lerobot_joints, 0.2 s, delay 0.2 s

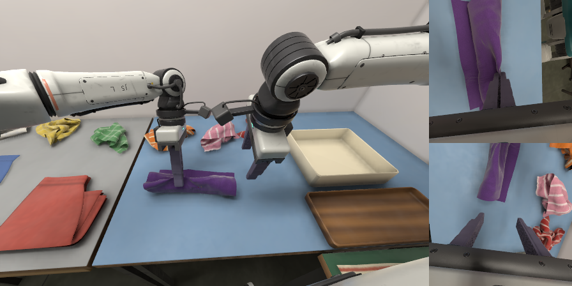R joints 117 48 -99 129 95 -88 3, 392 -182 119, 27 -6 -96, 94 -21 28, 76. L joints 103 2 -109 66 -54 95 -44, 424 9 52, -37 8 -92, -90 20 38, 2. Torso joints 210. Base. Head -15 42. Camera 151 -22 426, 72 -19 -67, -26 -97 0
{"right_j1.pos": 116.9, "right_j2.pos": 47.7, "right_j3.pos": -98.9, "right_j4.pos": 129.4, "right_j5.pos": 94.7, "right_j6.pos": -88.4, "right_j7.pos": 3.2, "right_grip.pos": 59, "left_j1.pos": 103.3, "left_j2.pos": 2.1, "left_j3.pos": -109.0, "left_j4.pos": 65.8, "left_j5.pos": -53.6, "left_j6.pos": 94.6, "left_j7.pos": -44.0, "left_grip.pos": 2, "t1.pos": 210.4, "forward.pos": 0.0, "left.pos": 0.0, "turn_left.pos": 0.0, "pan.pos": -15.1, "tilt.pos": 42.0}

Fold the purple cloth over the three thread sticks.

{"right_j1.pos": 117.3, "right_j2.pos": 47.5, "right_j3.pos": -99.1, "right_j4.pos": 132.4, "right_j5.pos": 91.8, "right_j6.pos": -88.2, "right_j7.pos": 6.4, "right_grip.pos": 59, "left_j1.pos": 99.9, "left_j2.pos": -2.6, "left_j3.pos": -109.2, "left_j4.pos": 53.9, "left_j5.pos": -50.9, "left_j6.pos": 102.9, "left_j7.pos": -48.8, "left_grip.pos": 3, "t1.pos": 210.6, "forward.pos": 0.0, "left.pos": 0.0, "turn_left.pos": 0.0, "pan.pos": -15.1, "tilt.pos": 42.0}
